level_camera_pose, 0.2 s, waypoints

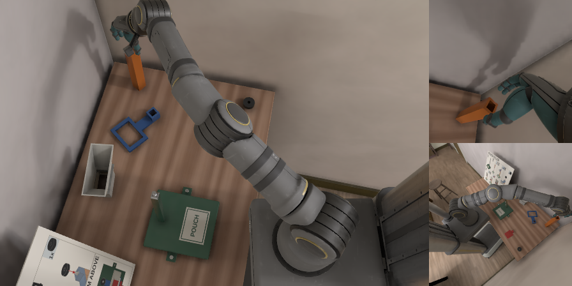R -191 958 699, 0 100 0, -74 0 67, 58, tips 13 4 105, 18 74 106, 3 75 105. Base. Camera 1166, 3 91 40, 100 -3 0
R452739425500600500426500567058t500500500i500500500m500500500 B500500500

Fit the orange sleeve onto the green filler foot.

R453742425500600500426500567050t500504500i500496500m500495500
